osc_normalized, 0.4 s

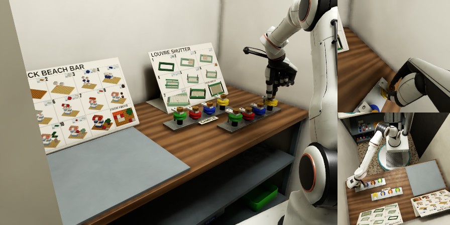R 630 -453 915, 1 -1 -100, 36 -93 2, 10, tips 23 44 177, 23 87 179, 9 63 98, -14 60 88, -31 57 80. Base. Camera -155 471 1330, 81 -41 -41, -45 -89 -1

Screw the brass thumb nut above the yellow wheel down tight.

[0.002, -0.001, -0.003, 0.000, 0.000, 0.000, 0.79, -0.086, -0.040, 0.010, 0.063, 0.045, 0.009, 0.000, 0.000, 0.000, 0.000, 0.000, 0.000, 0.000, 0.000, 0.000, 0.000, 0.000, 0.000]
